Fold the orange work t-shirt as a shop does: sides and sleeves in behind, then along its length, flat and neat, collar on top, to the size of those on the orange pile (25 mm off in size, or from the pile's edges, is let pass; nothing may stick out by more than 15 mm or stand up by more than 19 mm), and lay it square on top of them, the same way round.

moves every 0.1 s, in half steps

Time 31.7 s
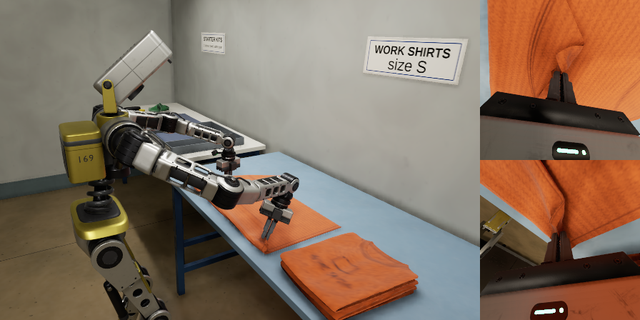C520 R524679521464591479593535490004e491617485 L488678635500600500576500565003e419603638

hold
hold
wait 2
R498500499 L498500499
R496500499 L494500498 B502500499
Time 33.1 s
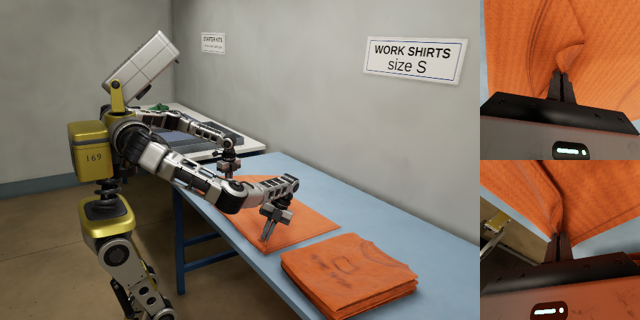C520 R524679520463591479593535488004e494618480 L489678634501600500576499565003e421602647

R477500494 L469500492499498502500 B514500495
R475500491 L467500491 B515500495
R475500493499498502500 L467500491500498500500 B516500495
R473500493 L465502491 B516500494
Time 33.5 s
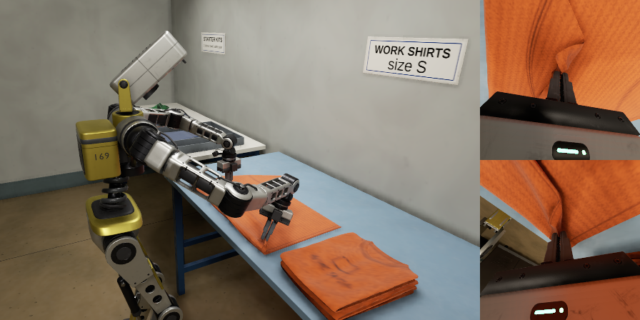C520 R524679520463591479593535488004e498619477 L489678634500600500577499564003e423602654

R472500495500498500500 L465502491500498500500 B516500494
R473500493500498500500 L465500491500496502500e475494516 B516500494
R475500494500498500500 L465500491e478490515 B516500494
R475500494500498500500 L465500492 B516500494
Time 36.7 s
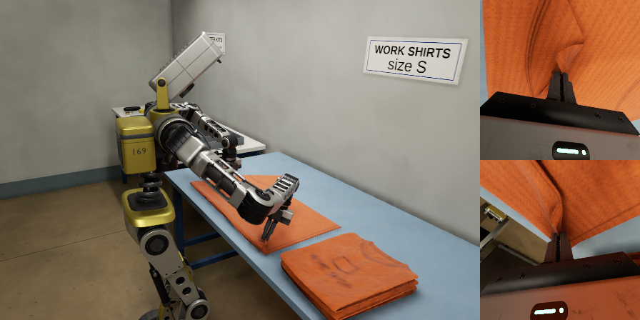C520 R524679520463591479593535488004e512619468 L489678634500600500577500564003e438599678

R483500495 L476500496500498500500 B510500496
R483500495 L477500494 B511500496
R484500497500498500500 L477502494500498500500 B511500496
R484500497 L476502496 B511500496
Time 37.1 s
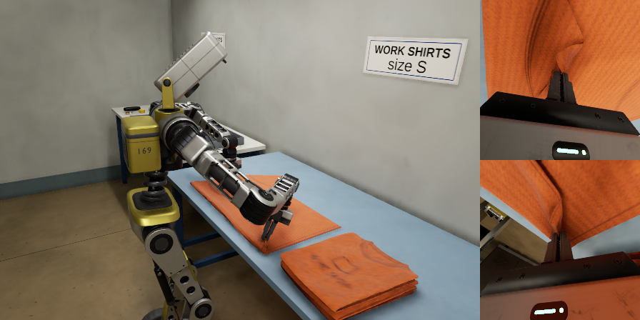C520 R524679520463591479593535487004e514618467 L489678634500600500577500564003e440599681

R482500497 L476500496500498500500 B510500497
R482500497500498500500 L479498495 B510500497
R483500495 L479500495500498500500 B510500496
R484500496 L479500495 B510500496
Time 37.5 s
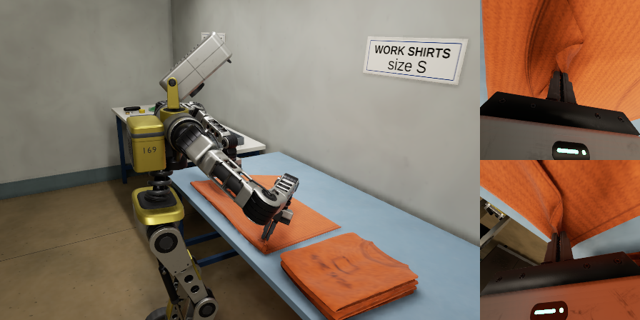C520 R524679520464591479593534488004e516618466 L489678635500600500577500564003e442599684

R486500498 L481500495 B509500497
R486500498500498502500 L481500495500498500500 B509500497
R486500498 L480502497 B508500497
R488500498 L482500497 B507500497
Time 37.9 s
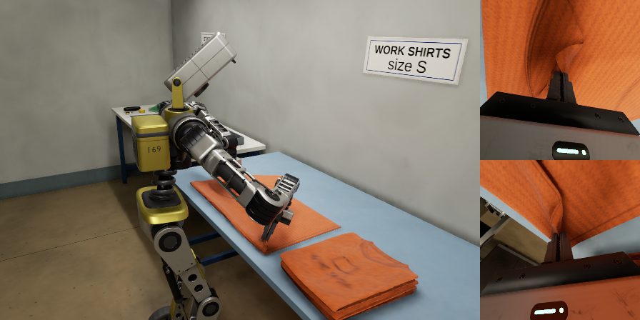C520 R524679520463590479593535488004e518618466 L490678635500600500577500564003e445599686

R488500498 L486500498 B507500498
R490500499 L486500498500498500500 B506500498
R492500499500498500500 L488500498 B505500498
R494500499 L490500499 B504500498
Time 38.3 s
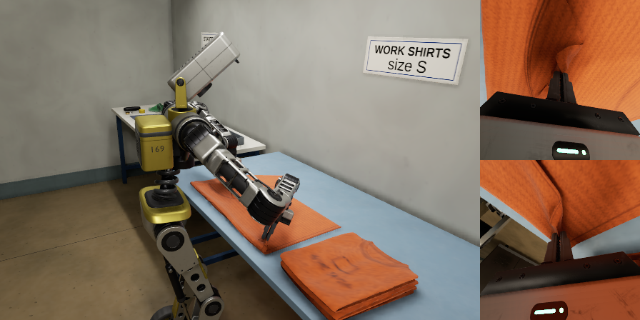C520 R524679520463590479593535488004e519618465 L489678635500600500576500564003e446600687

R496500499 L492500499 B504500499
R496500499 L494500499
L496500499 B501500499
L498500500500498500500
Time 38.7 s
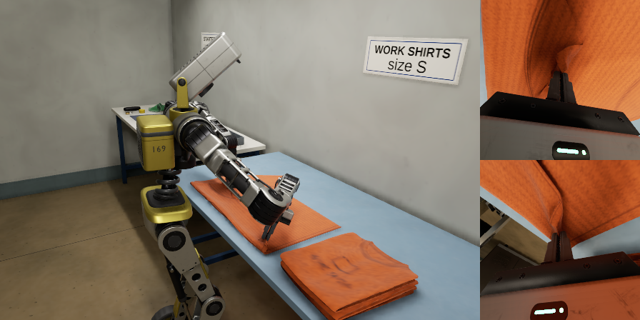C520 R524679520463590479593535488004e520617465 L489678635500600500577500564003e446600688

R500500502 L498500502
hold
L500500500
hold
hold
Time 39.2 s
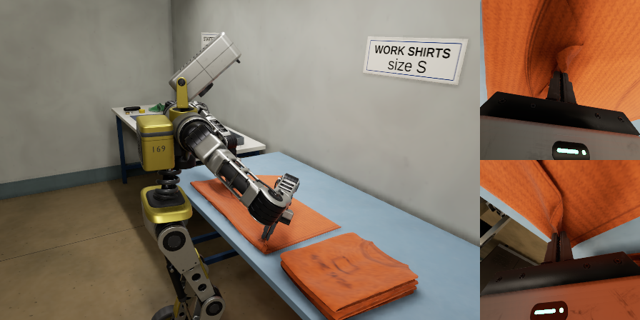C520 R524679520463590479593535488004e520618465 L489678635500600500576500565003e446600688

hold
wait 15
R500498500 L498494498498500502500
R498498500500500502500 L494486497497500506500
R498496500498500502500 L492482497497500508500
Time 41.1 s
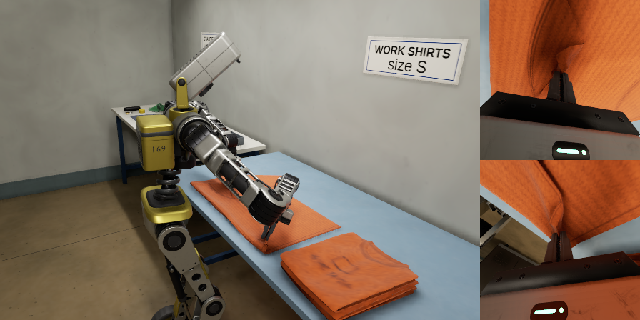C520 R524679520462590479593536488004e520618465 L488676634498600499576503565003e446599688

R498496500498500502500 L493482495495500507500
R496496498 L491480495495500507500
R496496498498500504500 L487476492495500509500
R496494498 L485476492494500511500
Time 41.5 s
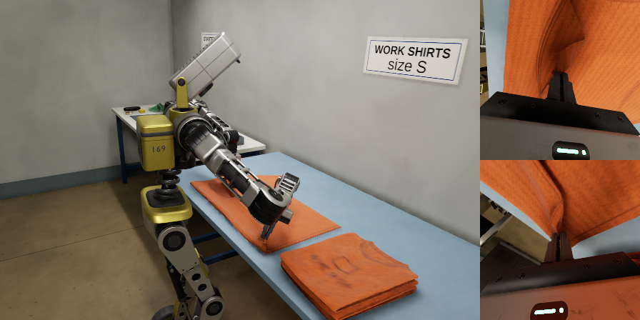C520 R524678520461589477592537487004e520618466 L486672633491600495576510564003e445597688

R496494498498500504500 L483476490494500511500
R494494497 L479474489493500511500
R494494497498500504500 L475472487493500511500
R493494495 L470472484492500513500
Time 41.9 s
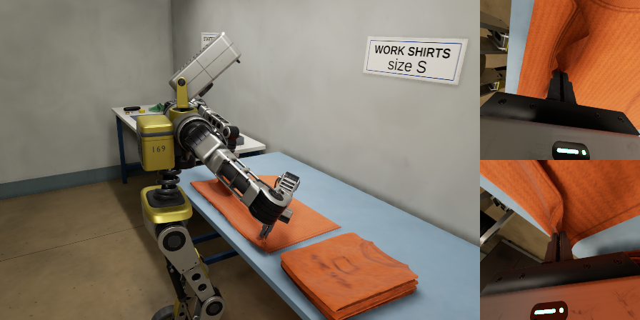C520 R522676520459588476591539487004e520617466 L481666630483598490575519563003e444595689

R493494495498500504500 L464474479494500513500
R493494495 L464478479494500513500
R492494497498500504500 L466482482492498513500
R492498497498500504500 L474490486492498513500
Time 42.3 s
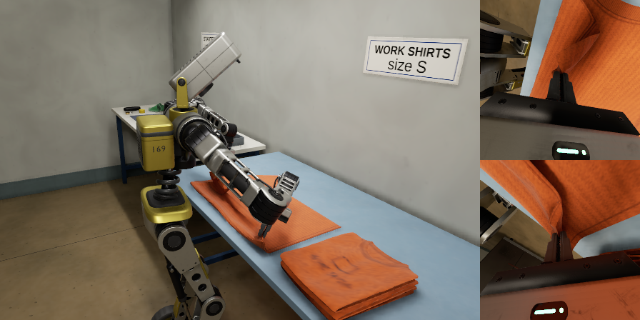C520 R521675519457586475590541486004e520617465 L474661626474595485572530563003e443594689

R496500498498500504500 L483500490492500513500
R498502498498500504500 L496512498492500513500
R502504500498500504500e507496505 L507524505492500513500
R504506502e511494507 L517532510493500511500
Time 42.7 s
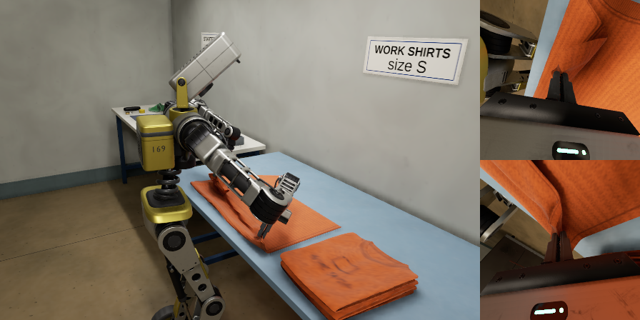C520 R521676518455585473589543486004e521617466 L474665626465591479569540561003e445596689

R505508505499500504500e509498509 L521534513493500511500
R505508505499500504500e507502509 L521534513495500509500
R506508503498500502500 L519532510495500509500
R504508501498500502500 L517530508495500509500
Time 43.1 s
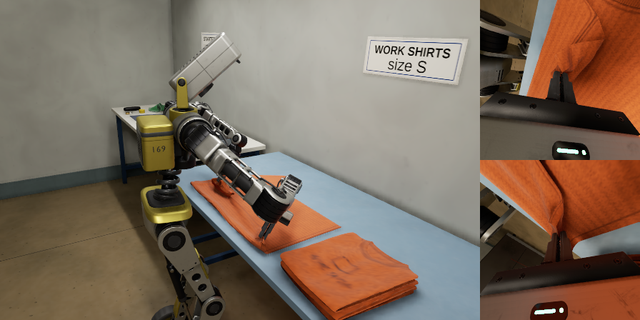C520 R522677519453584472588545485004e522617468 L478672629458587475565548558003e449600687

R502506500 L513526508495500509500e521508493
R502506502498500504500 L509524505495500507500
L507520505495500507500
R502504500 L505518505495500507500
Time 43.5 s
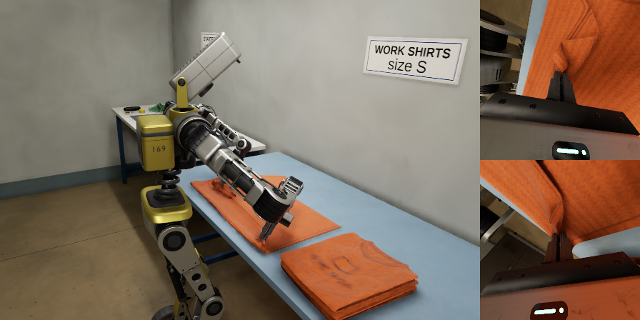C520 R522679519451582471587546485004e523618470 L480677630452583472562555556003e453602685

R502504500 L506514503497500506500
R500502500500500502500e506494503 L502510500
L500504500
hold
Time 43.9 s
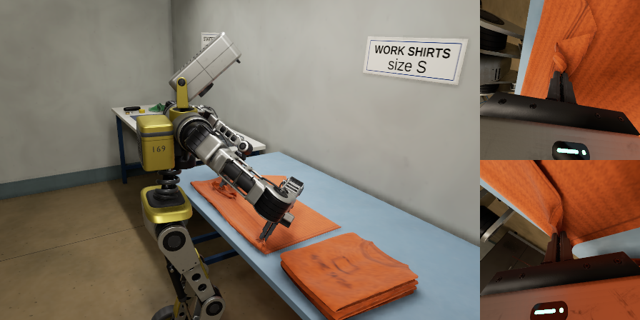C520 R522679519451582471587547485004e524618470 L480679630451582471561556556003e454604685

hold
hold
R500498500502498500500 L500488500498500502500
R498494500504496501500 L498476500496502503500
R498492500504492499500 L496468499496502503500
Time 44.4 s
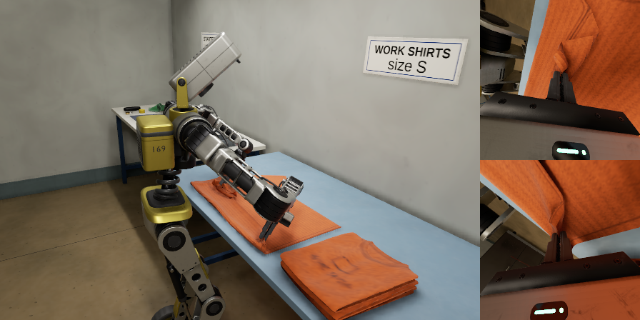C520 R522678519451583471587547488004e524617469 L480675630449581470561558554003e454603685

R498490498506490499500 L496466498496502503500
R496490498506490501500 L494462497494504503500
R496490498508490501500 L492458497493504505500
R496488498508490501500 L491456495493502505500
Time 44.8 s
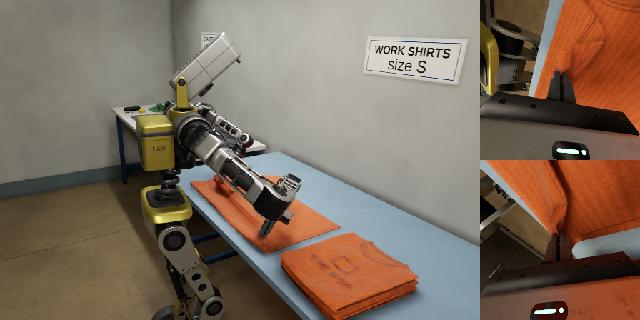C520 R521676519454584472588547498004e523616468 L479667630447578468560562551003e453600686

R494488497508488499500 L489454493493504505500
R492488497508488499500 L485452490493504505500
R493490495508486501500 L479452489493504505500e491482505
R493490495508486501500 L475454487493504505500e491480505
